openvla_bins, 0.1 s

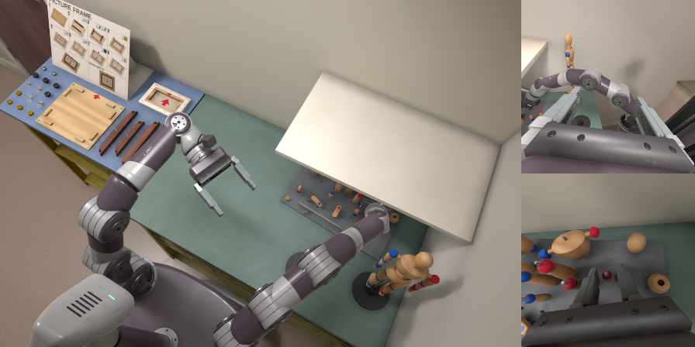R 402 95 1314, 23 -23 94, 94 31 -16, 34. L -60 59 890, 63 77 -8, -75 59 -30, 94. Base. Camera 1284, 0 -44 -90

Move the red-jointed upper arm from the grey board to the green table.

128 128 128 128 128 128 93 128 128 128 128 128 128 255 128 128 128
